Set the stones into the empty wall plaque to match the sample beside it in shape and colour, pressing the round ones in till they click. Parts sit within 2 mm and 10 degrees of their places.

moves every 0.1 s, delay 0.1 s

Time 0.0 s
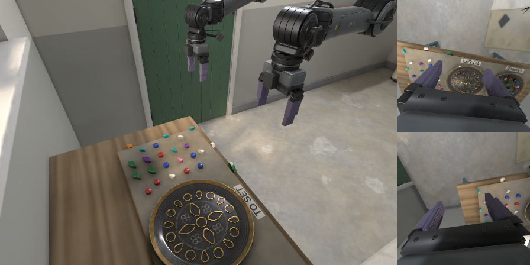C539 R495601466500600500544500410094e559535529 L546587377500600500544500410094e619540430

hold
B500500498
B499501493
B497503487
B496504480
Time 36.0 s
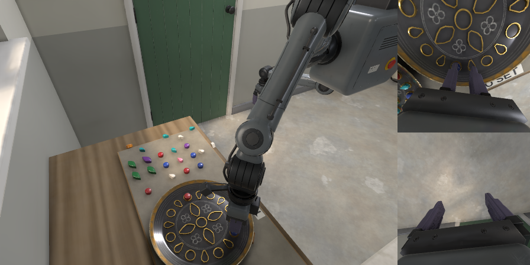C539 R603710588500600500411500454094e668643525 L520649333499600500532501595030e556523376

L500497500
hold
L500499500
hold
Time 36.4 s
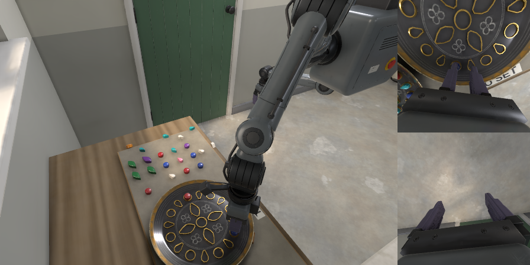C539 R603710588500600500411500454094e668643525 L520648333499600500533500595030e556522376

L500498501
L499492502
L497488506
L493488517
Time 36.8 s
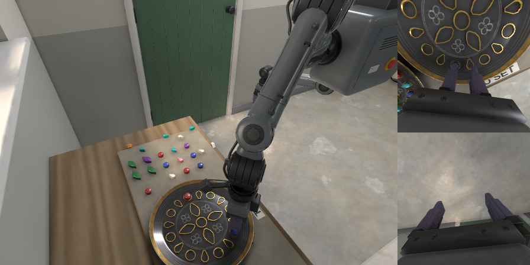C539 R604710588500600500411500454094e668643525 L520646334500600500533500595030e556521377

L489491528e486484520
L485495537e474484529
L482499543e473486530
L481500546
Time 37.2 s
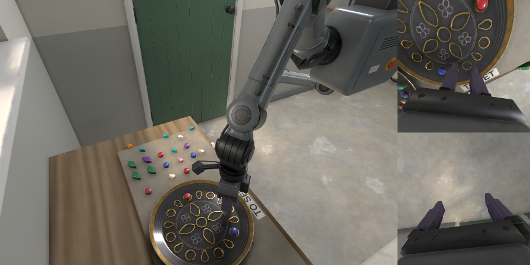C539 R604710588500600500411500454094e668643525 L516643344500600500533500595030e551515385

L481500548
L481500548
L481500547
L481500547
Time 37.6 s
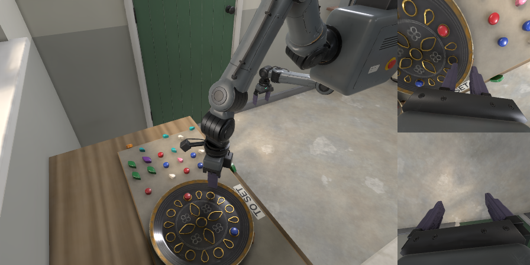C539 R604710588500600500411500454094e668643525 L506643368500600500533500595030e545510394

L482501544
L485504537500499500500
L488506529
L492508520
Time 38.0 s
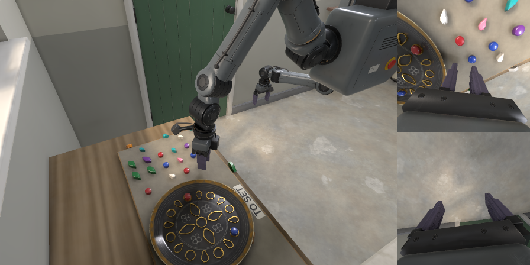C539 R603710588500600500411500454094e668643525 L499643384499600500532500595030e541509399

L496507511
L498504504
hold
hold
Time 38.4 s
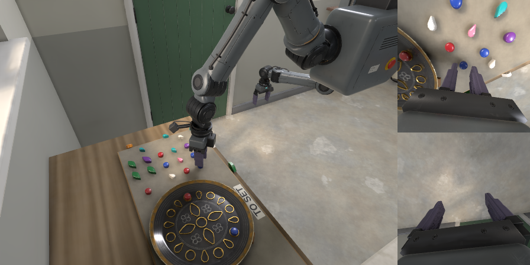C539 R604710588500600500411500454094e668643525 L497646390500600500532500595030e538511400

hold
L499507500
L499513501
L499513501
L500509500
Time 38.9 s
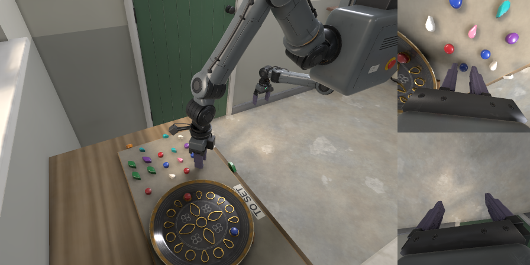C539 R604710588500600500411500454094e668643525 L497649390500600500532500595030e537513399

hold
L500501500
hold
hold
L500500500500500500487
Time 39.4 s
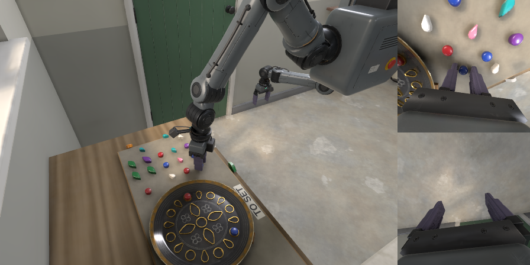C539 R604710588500600500411500454094e668643525 L497651390499600500532500595030e535515398

hold
hold
hold
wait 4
L500496500
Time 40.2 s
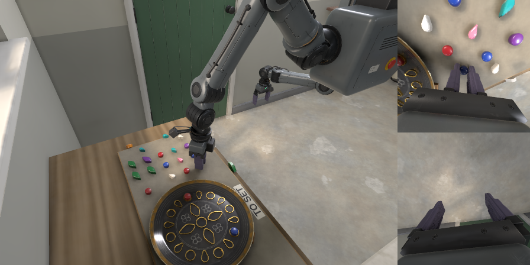C539 R604710588500600500411500454094e668643525 L497651390499600500532500595020e535515398

L500489500
L498484496
L495481489
L490483480
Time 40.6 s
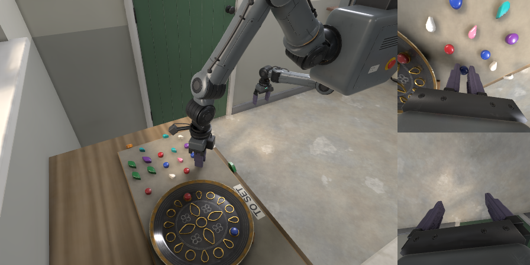C539 R604710588500600500411500454094e668643525 L496647389499600500532500595020e537512399

L486488470
L483494463
L481497460
L479499459
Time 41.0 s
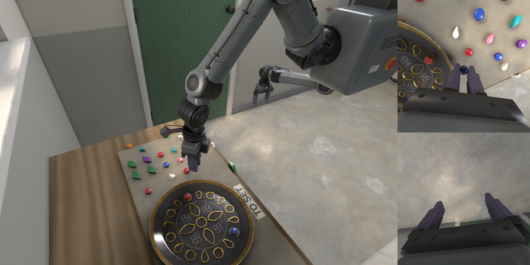C539 R604710588500600500411500454094e668643525 L491642377500600500532500595020e538512398

L480500459
L480501459
L480501460
L482503463
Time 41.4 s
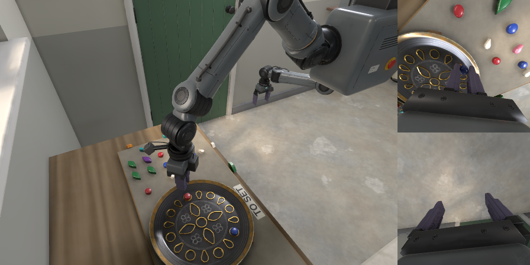C539 R604710588500600500411500454094e668643525 L482642359500600501532500595020e533521394

L485507469
L489509478
L494509486
L497507492
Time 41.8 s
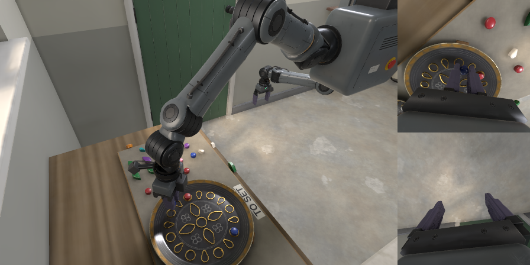C539 R603710588500600500411500454094e668643525 L475644346500600501532499595020e529531390

hold
L500501500
hold
L500500500500501500500
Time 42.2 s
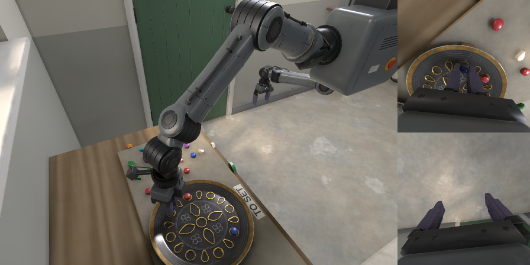C539 R604710588500600500411500454094e668643525 L474646343500600500532500595020e529534389

hold
hold
L499506500500500500490
L499511500500500500490
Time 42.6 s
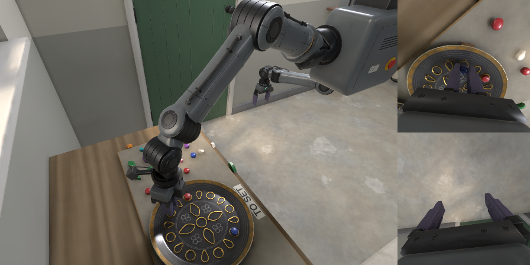C539 R604710588500600500411500454094e668643525 L474646343500600500533500595020e529534389

L499510500500500500490
L500506500
L500505500
L500505500
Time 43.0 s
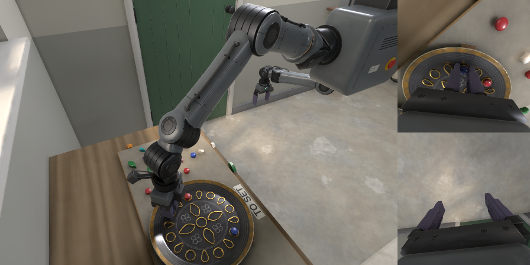C539 R604710588500600500411500454094e668643525 L474650343500600500533500595019e528537388

L500503500
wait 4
L500500500
hold
hold
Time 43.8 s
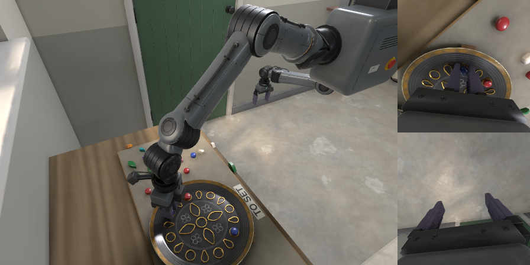C539 R604710588500600500411500454094e668643525 L474650343500600500533500595019e527537388

hold
L500500500500500500511
hold
hold
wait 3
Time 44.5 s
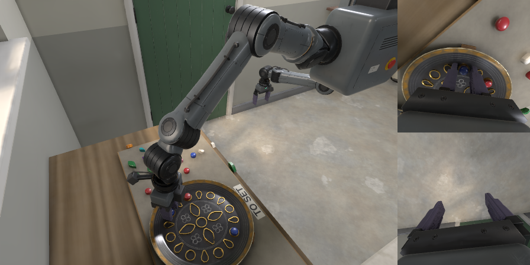C539 R604710588500600500411500454094e668643525 L474650343500600500533500595030e527537388

L500499500
L500495500
L501492502
L503493507
L504496510
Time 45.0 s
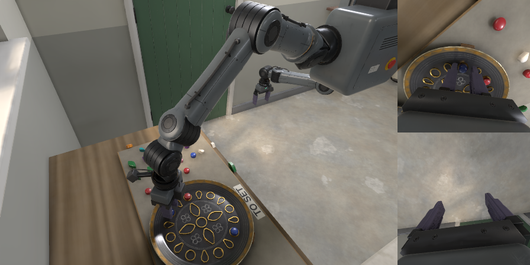C539 R604710588500600500411500454094e668643525 L474648344500600500533500595030e528536389

L504499510
L503503507
L501507504
L500509501
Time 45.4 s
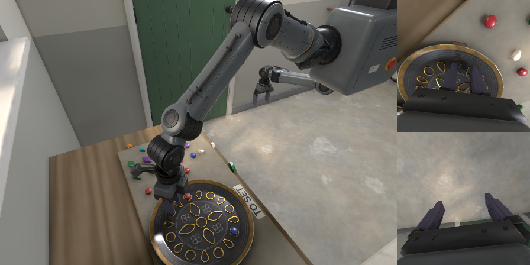C539 R604710588500600500411500454094e668643525 L476648348500600500533500595030e529533390

L500509501
hold
L500502501
L500497501
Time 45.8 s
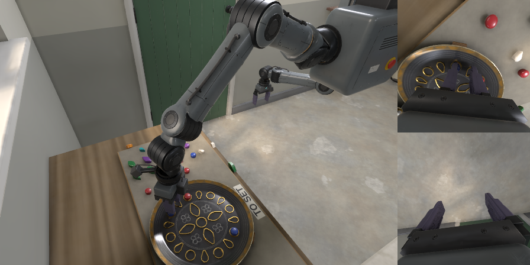C539 R603710588500600500411500454094e668643525 L476649348500600500532500595030e528533390

hold
L500497500
L500499500
hold
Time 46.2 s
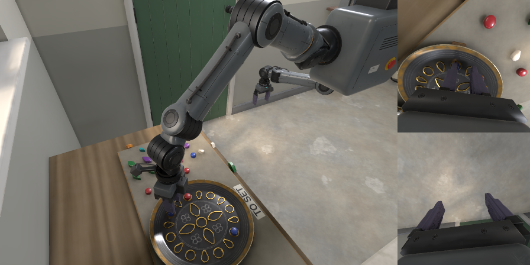C539 R603710588500600500411500454094e668643525 L476648348500600500533500595030e528532390

L500498501
L500492502
L498488506
L495489516
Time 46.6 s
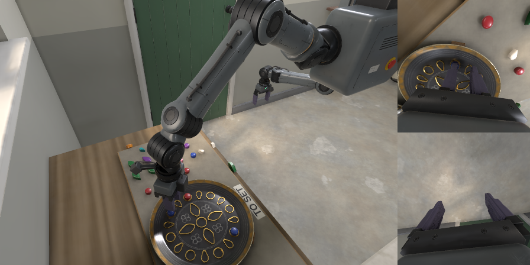C539 R604710588500600500411500454094e668643525 L476646349500600500533500595030e529531390

L492492527
L490495536
L488497542
L487499546
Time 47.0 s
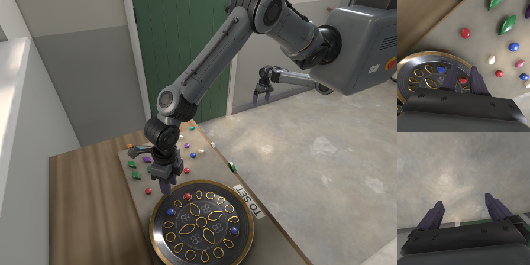C539 R604710588500600500411500454094e668643525 L472643362500600500533500595030e529526395

L487500547
L487500547
L487500547
L487500546500499500500
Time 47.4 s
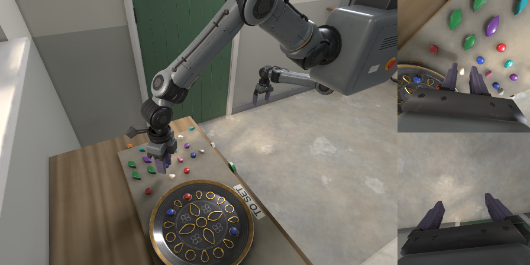C539 R604710588500600500411500454094e668643525 L466642382500600500533500595030e526523401

L488502543
L490504537
L492506529
L495508519
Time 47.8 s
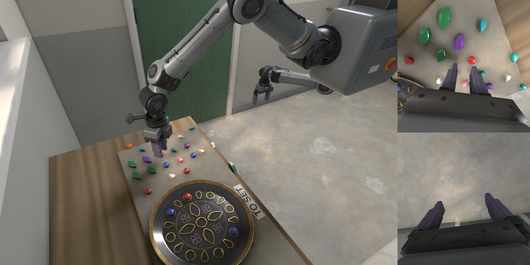C539 R603710588500600500411500454094e668643525 L461643400500600500532500595030e523523406

L497507510
L499504504
hold
L500500500
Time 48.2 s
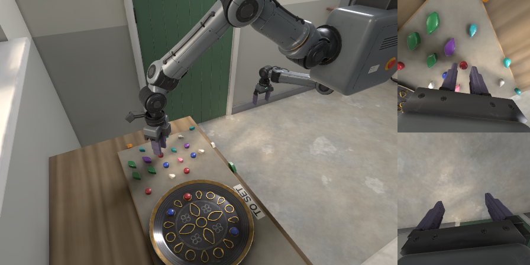C539 R604710588500600500411500454094e668643525 L460646404500600500532500595030e521525408

hold
L500502500
L499509500
L499514500
L499512500
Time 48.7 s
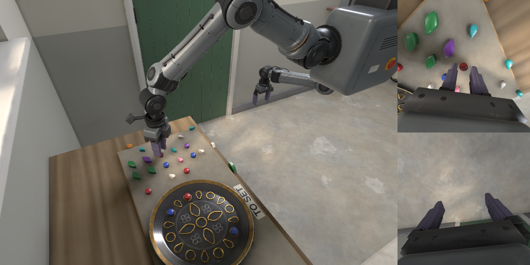C539 R603710588500600500411500454094e668643525 L460648404500600500532500595030e520526408

L499507500
L500504500
hold
L500500500
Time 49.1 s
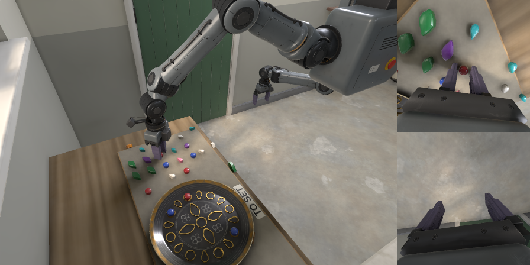C539 R604710588500600500411500454094e668643525 L460651404500600500532500595030e519529407

hold
L500500500500500500487
hold
L500500500
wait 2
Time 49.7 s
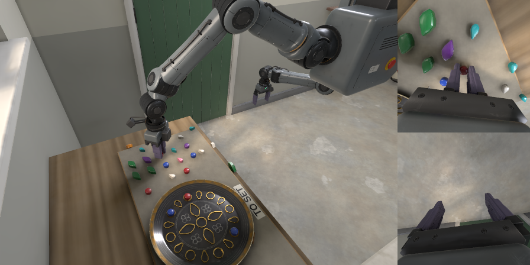C539 R604710588500600500411500454094e668643525 L460651404500600500532500595020e519529407

hold
L500497500
L500490500
L500484497500499500500
L502481489500496500500
L504481478500492500500
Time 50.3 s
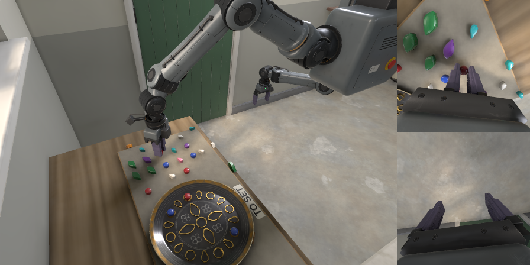C539 R604710588500600500411500454094e668643525 L460647404500600500531500595020e520526407

L507487466500489500500
L509493457500488500500
L510497451500487499500
L510499450500486500500
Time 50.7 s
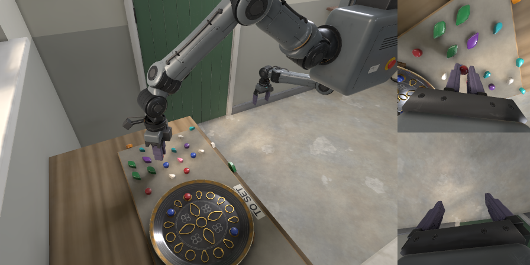C539 R603710588500600500411500454094e668643525 L462642390499600500517500599020e525523403

L510500450500486500500
L510500450500486500500
L510500449500487500500
L511501449500487500500
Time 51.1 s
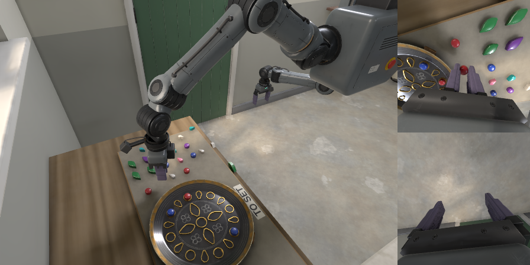C539 R604710588500600500411500454094e668643525 L467641368500600500495500600020e528526395

L510501450500486500500
L510500451499486500500
L510500451499487500500
L509502454500488500500
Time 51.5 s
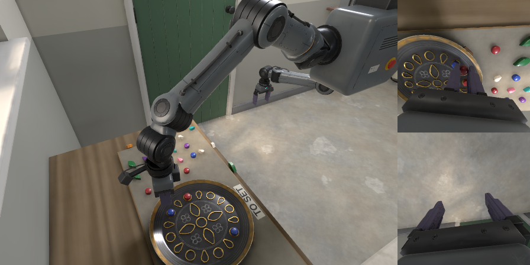C539 R604710588500600500411500454094e668643525 L471641348500600501477499597020e530533388

L508506461500489500500
L506509471499491500500
L504510481499494500500
L502509490500496500500
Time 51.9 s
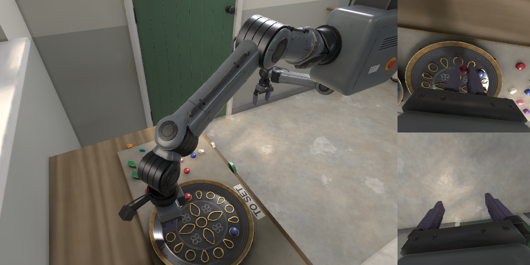C539 R604710587500600500411500454094e668643525 L475644328500600500459500591020e531543382

L500505496
hold
hold
L500505499499500500490
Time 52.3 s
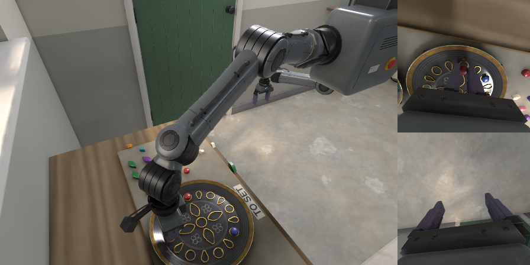C539 R604710588500600500411500454094e668643525 L476646326500600501456499590020e531546380

L500510499499500500490
L500510500500500501490
L500506500
L500505499
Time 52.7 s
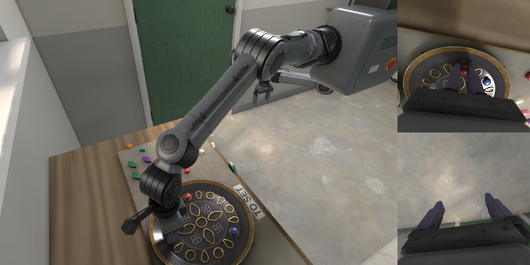C539 R604710588500600500411500454094e668643525 L475649325500600500456500590020e531548380

L500505499
L500503500
hold
hold
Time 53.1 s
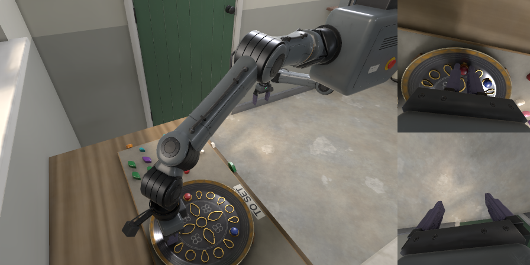C539 R603710588500600500411500454094e668643525 L475651325499600500456500590019e531549380

hold
hold
L501500500
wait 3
L500500500500500500511
hold
hold
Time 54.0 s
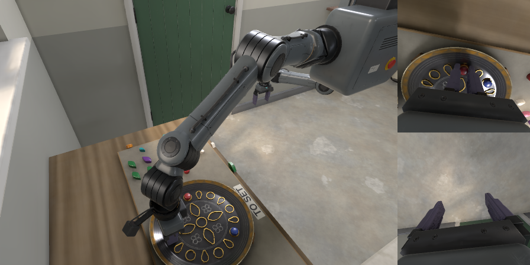C539 R603710588500600500411500454094e668643525 L476650325499600500456500590019e531549380

hold
hold
hold
L500499500
L500495500
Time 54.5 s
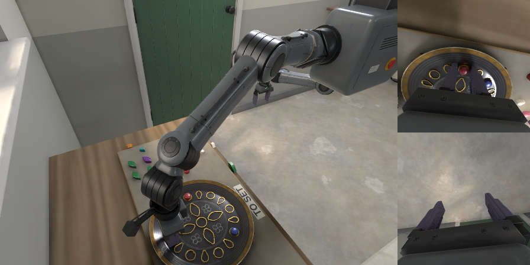C539 R604710588500600500411500454094e668643525 L476650325499600500456500590030e531549380

L499492502
L497492506500500499500
L495495510
L495500510
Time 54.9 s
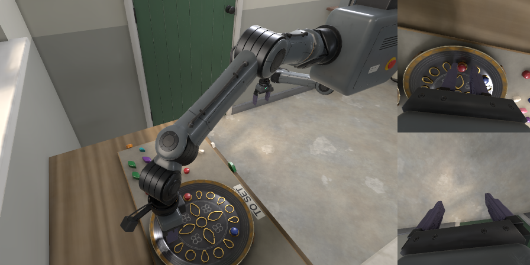C539 R604710588500600500411500454094e668643525 L475647327500600500456500590030e531547381

L497503507
L499507504
L499509501
L499509501
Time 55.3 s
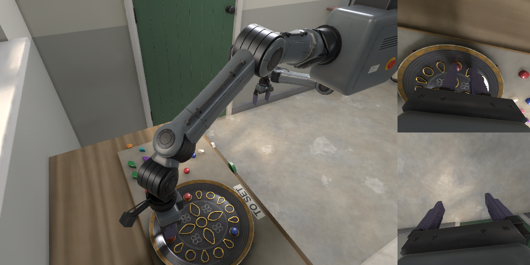C539 R604710588500600500411500454094e668643525 L473649329500600500456500590030e530546382

hold
L500502501
L500497501
hold
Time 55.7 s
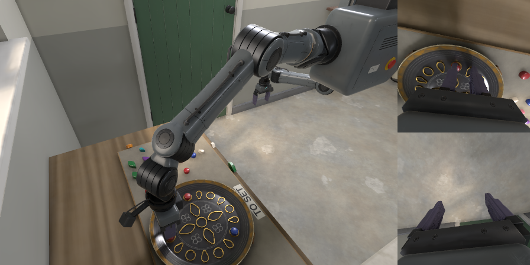C539 R603710588500600500411500454094e668643525 L473649329501600500455501590030e529547382

L499497500
hold
hold
L500494501
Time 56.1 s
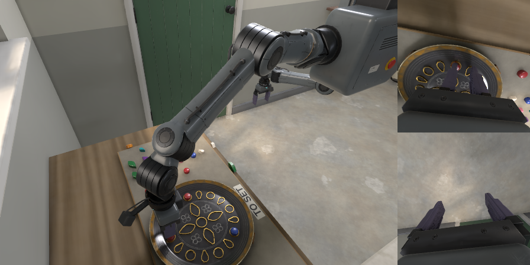C539 R603710588500600500411500454094e668643525 L473648330500600500456500590030e530546382

L498488504
L493488513
L487491523
L482494532
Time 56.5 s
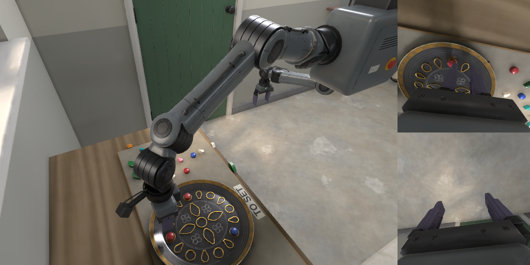C539 R604710587500600500411500454094e668643525 L471644334500600500456500590030e530542383

L478497539
L477500542
L477501542
L480503537
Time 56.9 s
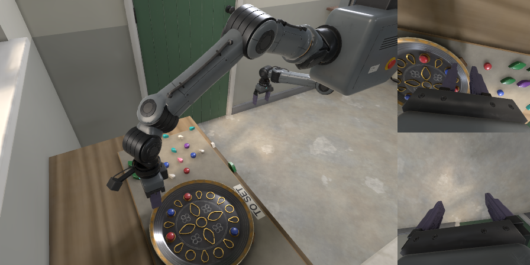C539 R604710588500600500411500454094e668643525 L462642350500600500456500590030e526538389

L483506530
L488507521
L493507513
L496505506
